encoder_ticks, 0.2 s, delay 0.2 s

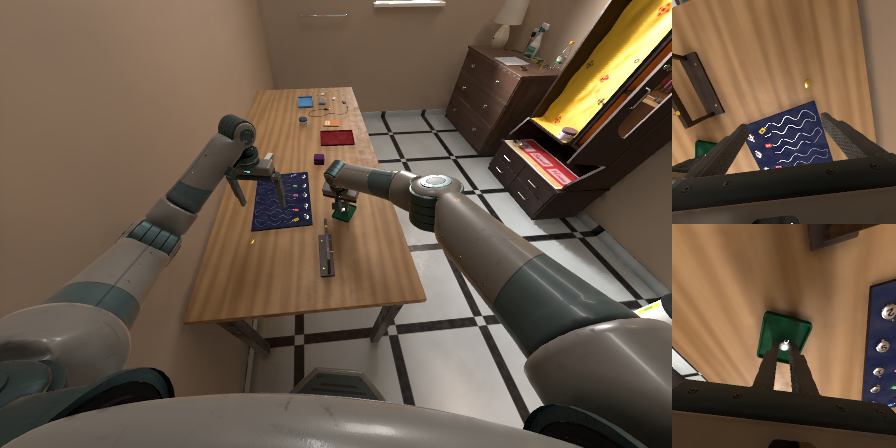R joints 73 -4 -102 43 -114 63 -108, 793 24 30, 33 -8 -94, 24 97 0, 19. L joints 51 31 -36 90 53 -116 33, 658 299 173, 0 0 -100, 0 100 0, 128. Torso joints 810. Camera 134 8 730, 63 5 -78, 7 -100 0
2877,2001,885,2537,748,2759,816,19,2624,2405,1644,3067,2648,733,2424,128,810

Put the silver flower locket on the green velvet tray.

2871,2011,879,2556,740,2754,831,14,2624,2405,1644,3067,2648,733,2424,128,810
